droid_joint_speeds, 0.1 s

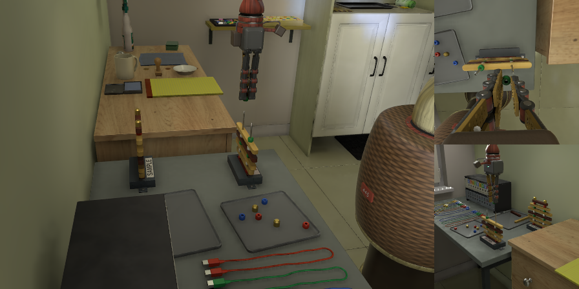R joints 24 5 31 97 1 46 -28, 503 -203 1026, 0 1 -100, 6 -100 -1, 13. Torso joints 252. Base. Camera 735 781 1384, -14 -88 -46, -99 14 3

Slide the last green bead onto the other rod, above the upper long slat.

[0.02, 0.06, 0.04, -0.02, 0.00, -0.08, -0.02, 1.00, 0.000, 0.000, 0.000, 0.00]
